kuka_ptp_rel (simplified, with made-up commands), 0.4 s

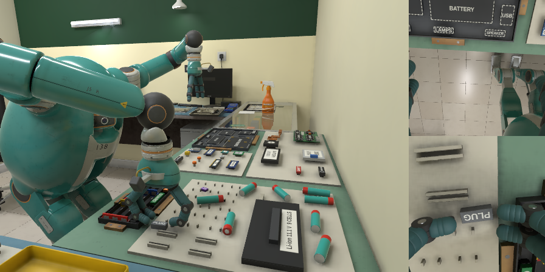R joints 117 87 -103 96 103 -70 -147, 522 -378 12, -1 0 -100, -100 4 1, 39, tips 0 -29 130, 12 27 130, -12 27 130. L joints 105 103 -49 126 -62 102 -35, 367 313 203, 0 0 -100, 0 -100 0, 126, tips 0 75 145, 12 -74 147, -12 -74 147. Torso joints 374. Base. Camera 767 -859 327, -29 93 -24, 96 29 -2

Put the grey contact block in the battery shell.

R: GRIP(28.1)
R: SET_thumb({thumb_x 0.0, thumb_y 5.7, thumb_z -0.1})
R: SET_index({index_x 0.0, index_y -5.2, index_z 0.1})
R: SET_middle({middle_x 0.0, middle_y -5.9, middle_z -0.8})
